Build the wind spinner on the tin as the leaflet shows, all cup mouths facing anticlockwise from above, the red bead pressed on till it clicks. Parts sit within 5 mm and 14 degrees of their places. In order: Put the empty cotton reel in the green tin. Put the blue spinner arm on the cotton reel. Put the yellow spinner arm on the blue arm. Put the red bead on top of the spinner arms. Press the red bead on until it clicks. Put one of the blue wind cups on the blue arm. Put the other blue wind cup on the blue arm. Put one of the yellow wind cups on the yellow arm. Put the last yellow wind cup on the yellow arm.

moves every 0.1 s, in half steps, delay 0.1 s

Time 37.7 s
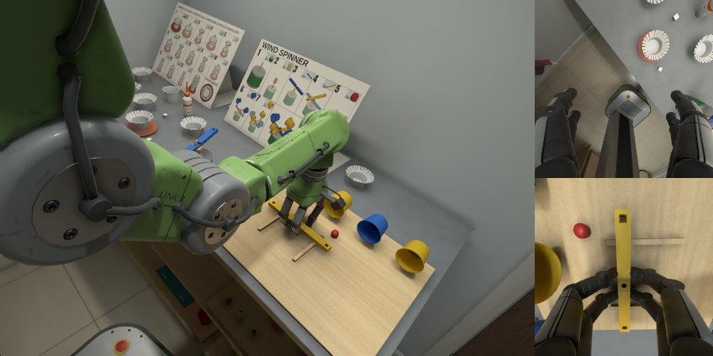C539 R534633375500600500428500430013t518486646i518515646m482514646r482486646e485563316 L393581444500600499600500507126t518574647i518426647m482426647r482574647e390544371

R498478498
R498476498
R498482498
R500490498500502502500
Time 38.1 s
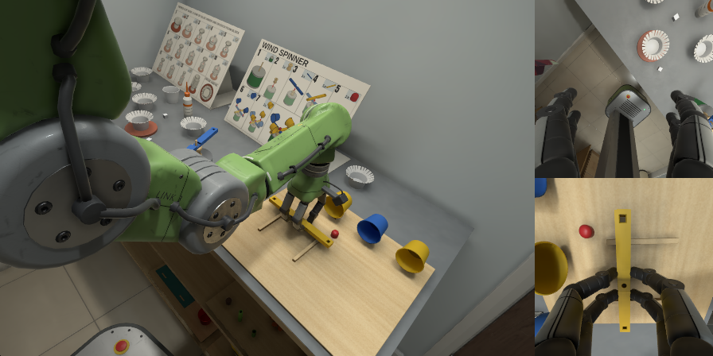C539 R534629375501600500428501430013t518486646i518515646m482515646r482486646e484563315 L393581444500600499600500507126t518574647i518426647m482426647r482574647e390544371

hold
R500498500500500500500
hold
R498486498500498500500
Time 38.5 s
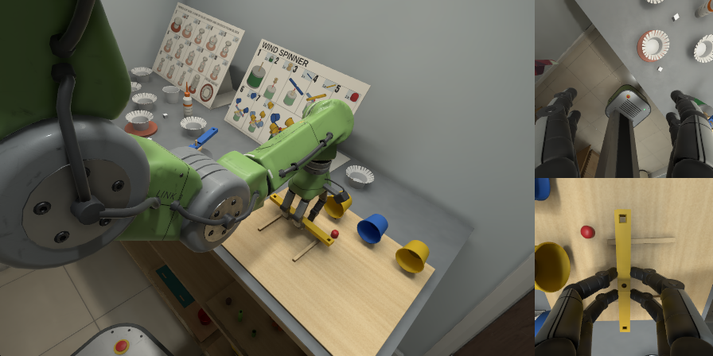C539 R534628375500600500428500431013t518486646i518515646m482515646r482486646e485562316 L393582444500600499600500507126t518574647i518426647m482426647r482574647e390544371

R496462499
R487436504500494500500
R474416512500490500500
R455412523500488500500
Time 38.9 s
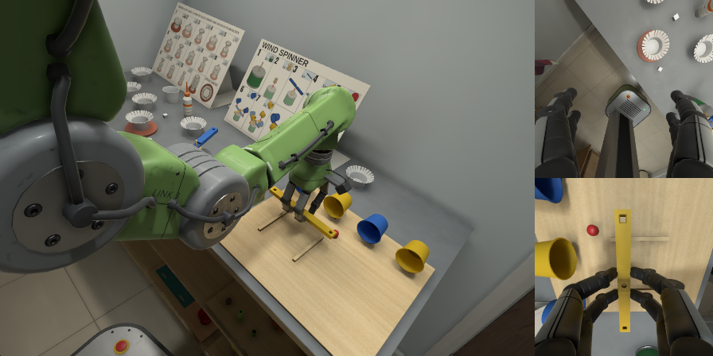C539 R533620376500600500430500429013t518486646i518515646m482515646r482486646e484560315 L393581444500600499600500507126t518574647i518426647m482426647r482574647e390544371

R438424532500488500500
R424440539498488502500
R415458544498488502500
R410472547500488502500
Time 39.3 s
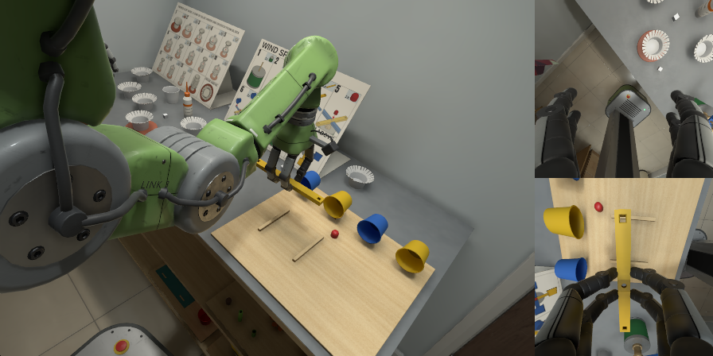C539 R520604382501600500436501423013t518486646i518515646m482515646r482486646e481555317 L393581444500600499600500507126t518574647i518426647m482426647r482574647e390544371

R406482548500488502500
R404490548500486502500
R406496546500486502500
R406496548502488502500
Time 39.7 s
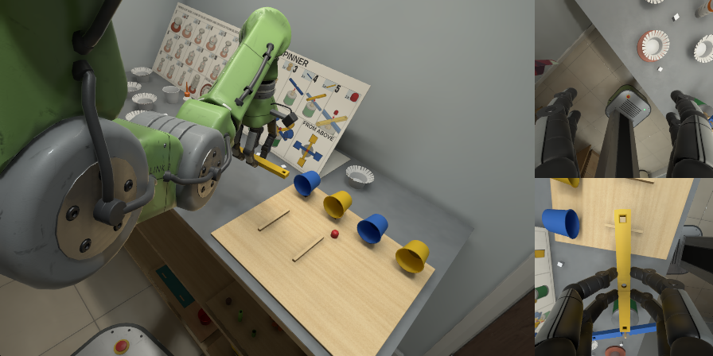C539 R500599393501600499444500417013t518486646i518515646m482515646r482486646e477553322 L393582444500600499600500507126t518574647i518426647m482426647r482574647e390544371

R406496548502488500500
R406496548502488500500
R406498548502488502500
R408500547502488502500
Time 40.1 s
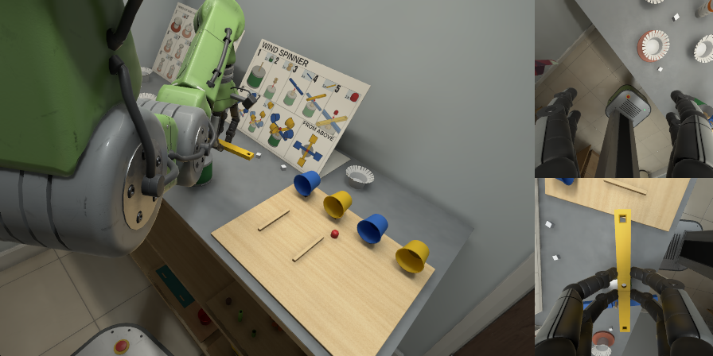C539 R479599405501600499452500412013t518486646i518515646m482515646r482486646e472553330 L393582444500600499600500507126t518574647i518426647m482426647r482574647e390544371

R415502544502488502500
R433508533502492502500
R462518518502496500500
R487520506
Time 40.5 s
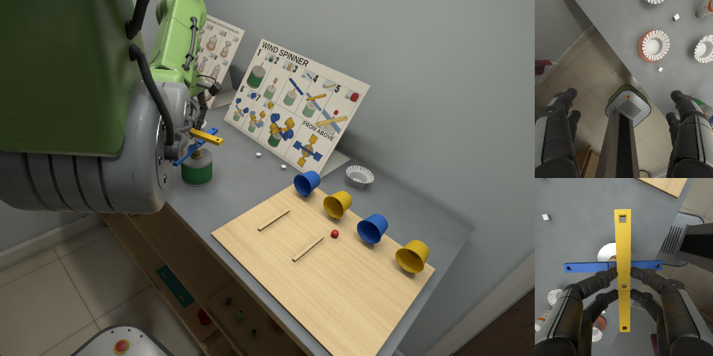C539 R461600415501600499459499409013t518486646i518515646m482514646r482486646e467551339 L393582444500600499600500507126t518574647i518426647m482426647r482574647e390544371

hold
R501500496
hold
hold
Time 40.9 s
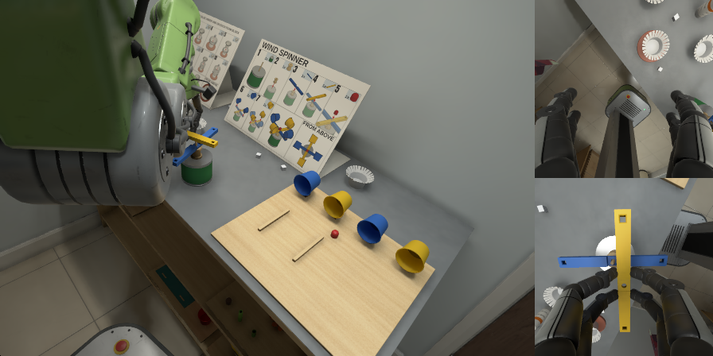C539 R460603415501600500460500409013t518486646i518515646m482514646r482486646e466552339 L393582444500600499600500507126t518574647i518426647m482426647r482574647e390544371

hold
hold
hold
hold
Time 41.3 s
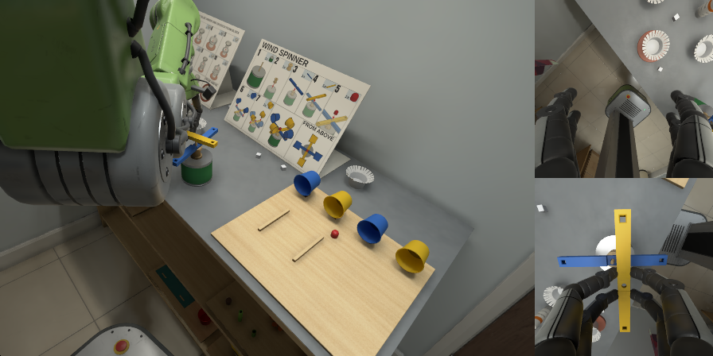C539 R459603416501600500460500408013t518486646i518515646m482514646r482486646e466552339 L393582444500600499600500507126t518574647i518426647m482426647r482574647e390544371

R522502502
R541506507
R539510507
R526516505
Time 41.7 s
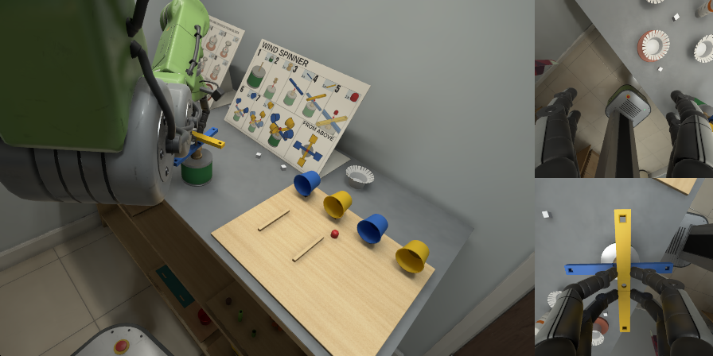C539 R465603417500600500460500409013t518486646i518515646m482514646r482486646e467552340 L393582444500600499600500507126t518574647i518426647m482426647r482574647e390544371

R512520500
R502518498
R499518496
R499518496
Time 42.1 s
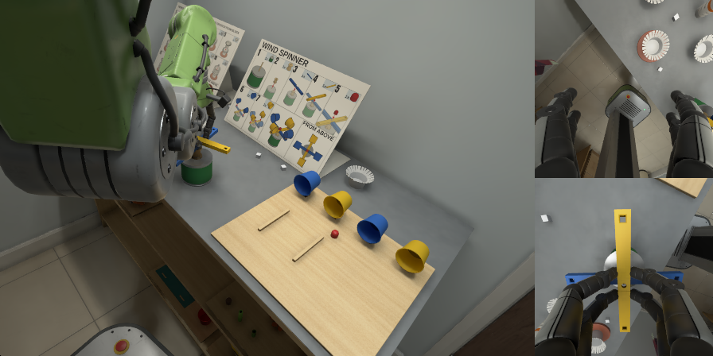C539 R467608417500600500460500409013t518486646i518515646m482514646r482486646e469553341 L393582444500600499600500507126t518574647i518426647m482426647r482574647e390544371

R501520496502500500500
R500518498
R500510498
hold
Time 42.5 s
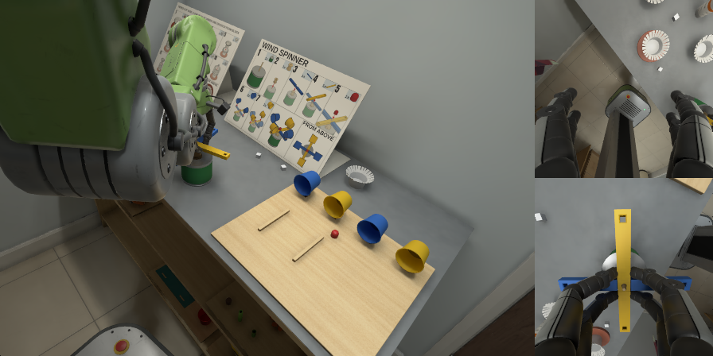C539 R467612417500600500460501409013t518486646i518515646m482514646r482486646e469555340 L393582444500600499600500507126t518574647i518426647m482426647r482574647e390544371

hold
Ri500485494m500485494
Rt500505498i500493497m500493497r500507497
Rt500499500i500500501m500500501r500500501
Ri500501500m500501500r500499500
Rt500499500i500501500m500501500r500499500
Rt500498500i500502499m500502499r500498499
Rt500497500i500503500m500503500r500497500
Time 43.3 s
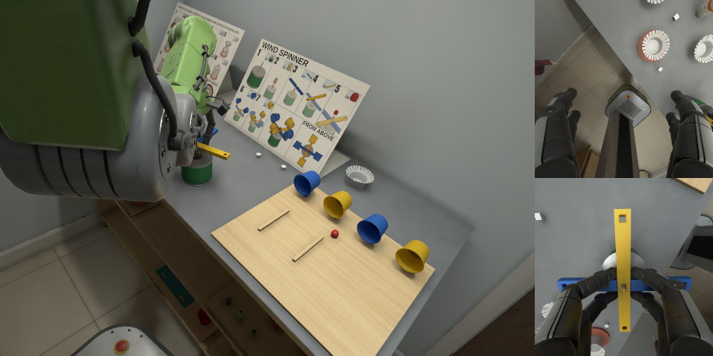C539 R467612417500600501460501409017t518484646i518517647m482517647r482484647e469555340 L393582444500600499600500507126t518574647i518426647m482426647r482574647e390544371

Rt500493500i500507500m500507500r500492500
Rr500494500
hold
Rr500498500
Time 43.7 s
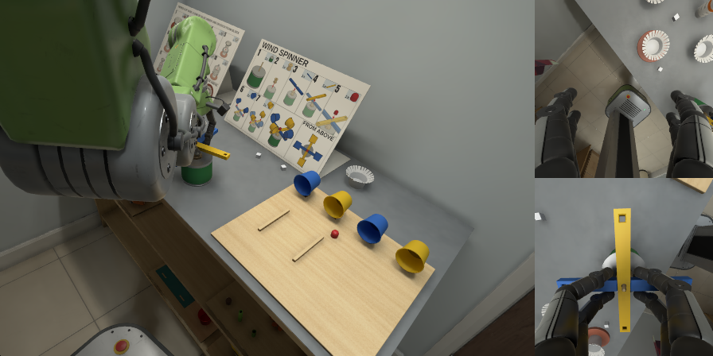C539 R467612417500600501460501409030t518477646i518523647m482523647r482477646e469555340 L393582444500600499600500507126t518574647i518426647m482426647r482574647e390544371

R500486498t500499500
R500468498
R516456489500508500500
R543454473500520500500
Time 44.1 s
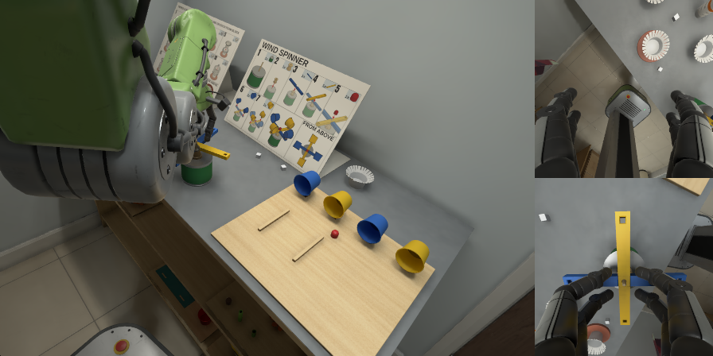C539 R467608417500600501459501409032t518476646i518524647m482524647r482476647e469554340 L393582444500600499600500507126t518574647i518426647m482426647r482574647e390544371

R569464457500534500500
R582480450498548500500
R591492447498554500500
R593496445498556500500
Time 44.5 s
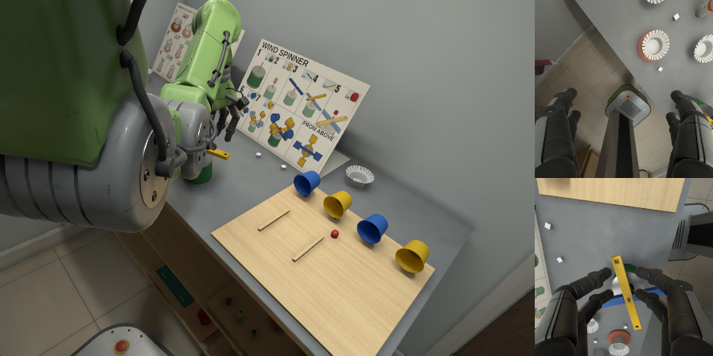C539 R482601408500600501435501424032t518476647i518524647m482524647r482476647e473554334 L393581444500600499600500507126t518574647i518426647m482426647r482574647e390544371

R593498443498556500500
R591500445498556500500e522502469
R591500445498556500500e521502473
R591500445498556500500e522504478
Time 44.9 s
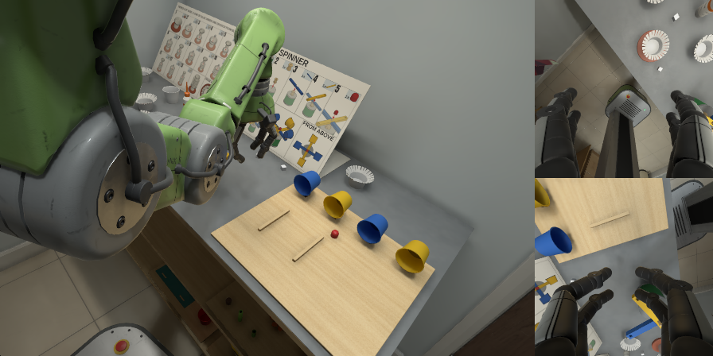C539 R502601397500600501409500458032t518476647i518524647m482524647r482476647e478556326 L393581444500600499600500507126t518574647i518426647m482426647r482574647e390543371

R593502445498556500500e522506481
R593500445498556498500e523504484
R591502445498556498500e525502486
R589504445500556500500
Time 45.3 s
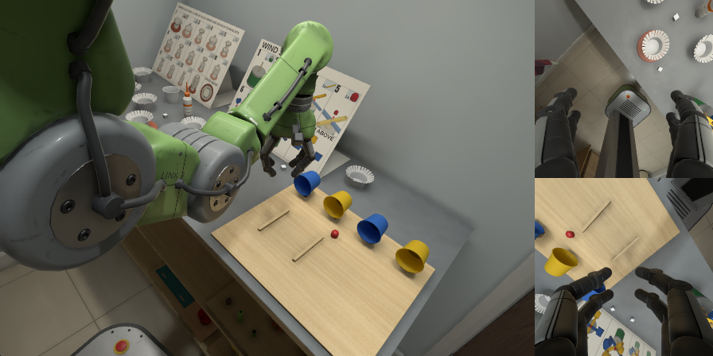C539 R522601385500600500400500499032t518476647i518524647m482524647r482476647e483557321 L393581444500600499600500507126t518574647i518426647m482426647r482574647e390544371

R589512447500554500500
R586522448498554498500
R582536452498556498500
R573552456500556498500
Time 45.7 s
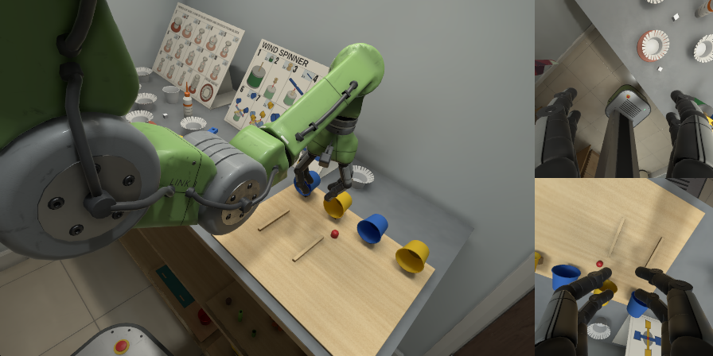C539 R542605374500600500408500540032t518476647i518524647m482524647r482476647e489559319 L393581444500600499600500507126t518574647i518426647m482426647r482574647e390544371

R555566465500550498500
R532572479500542498500
R514564490500530498500
R503548496
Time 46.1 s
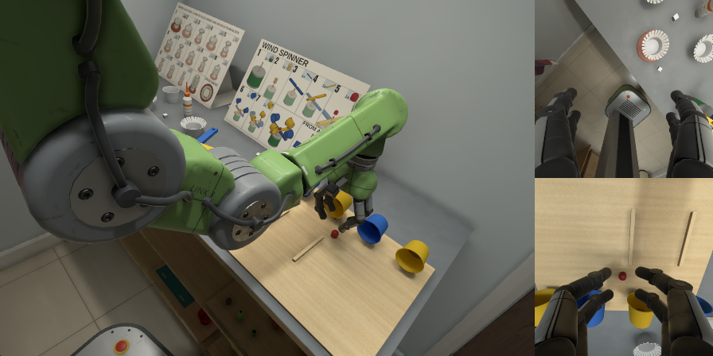C539 R552620368499600500428500570032t518476647i518524647m482524647r482476647e494563318 L393581444500600499600500507126t518574647i518426647m482426647r482574647e390544371

R498528500
hold
hold
R498500498
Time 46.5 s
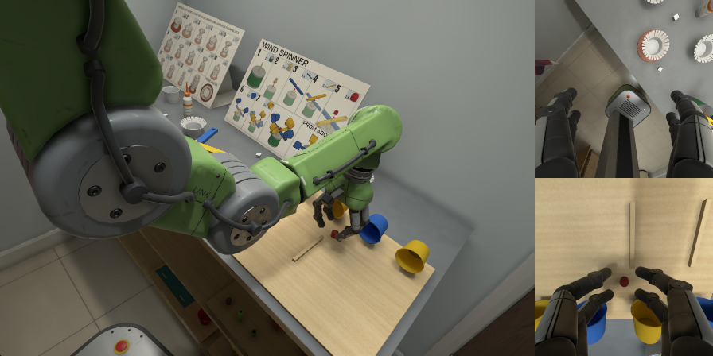C539 R553625368500600500430500572032t518476647i518524647m482524647r482476647e494565318 L393581444500600499600500507126t518574647i518426647m482426647r482574647e390544371

hold
hold
hold
R500520498
R500538498
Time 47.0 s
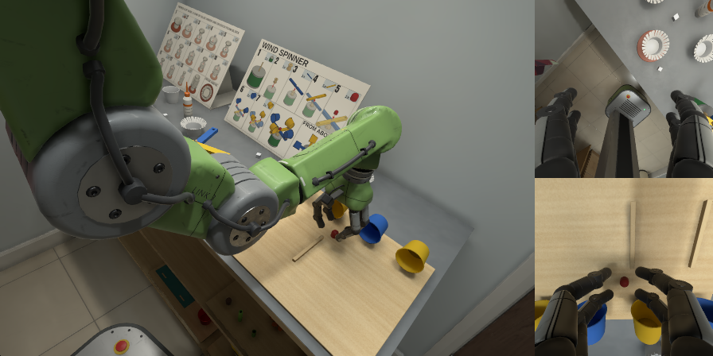C539 R553625368500600500430500572032t518476647i518524647m482524647r482476647e494565318 L393581444500600499600500507126t518574647i518426647m482426647r482574647e390544371

R498540500
R500530500
R498516498
R498504498
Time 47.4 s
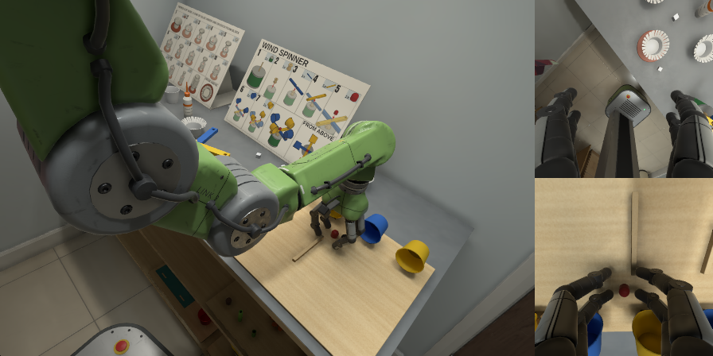C539 R553633368500600500430500572032t518476647i518524647m482524647r482476647e494566318 L393581444500600499600500507126t518574647i518426647m482426647r482574647e390544371

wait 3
Ri500498500
hold
hold
Rt500505500i500499500m500494500r500505500
Rt500511500i500501500m500489500r500511500
